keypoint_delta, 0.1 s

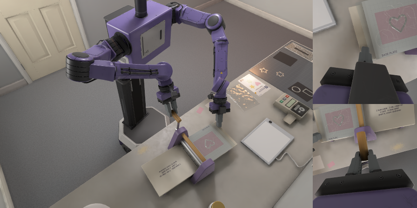R 75 773 578, 23 90 -36, -85 0 -53, 22. L 332 899 593, 7 85 -52, -99 0 -13, 0. Camera 1832, 0 78 63, 100 0 0

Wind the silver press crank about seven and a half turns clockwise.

R501503494492500497508500507 L502520497498504505498504505
